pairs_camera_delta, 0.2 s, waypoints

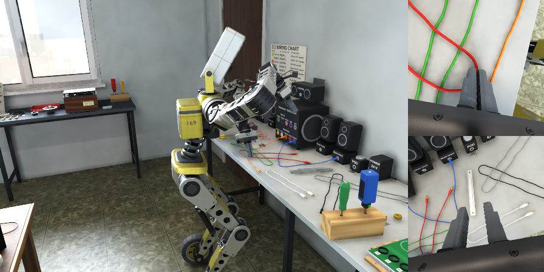R 392 -119 1400, 60 72 35, 15 32 -93, 23. L 256 100 1755, 21 97 -12, -93 16 -34, 2. Base. Camera 698, -4 -94 -33

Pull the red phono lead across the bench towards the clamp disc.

R: position x=+0 y=+0 z=-1 | L: position x=-8 y=-11 z=+22 rotation rx=+0.5 ry=+13.6 rz=+4.6 grip=-2 | base forward=+0 left=+0 turn_left=+0.0
